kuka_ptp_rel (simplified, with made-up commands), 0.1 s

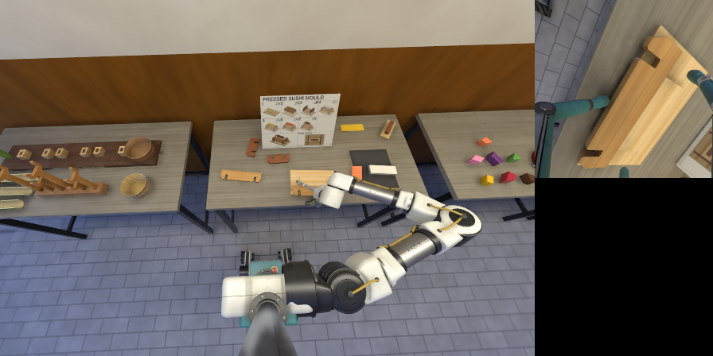R joints 107 73 -121 131 -125 63 -108, 454 -276 28, 44 -2 -90, 90 -6 44, 146, tips 0 -30 200, 90 52 197, -90 52 196. Torso joints 337. Base. Camera 77 -13 1020, 43 -2 -90, -5 -100 -1

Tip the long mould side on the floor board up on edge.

PTP_REL {A1 0.51, A2 0.15, A3 0.36, A4 -0.10, A5 0.88, A6 0.35, A7 -0.64}
GRIP(144.3)
SET_thumb({thumb_x 0.0, thumb_y 1.4, thumb_z -0.3})
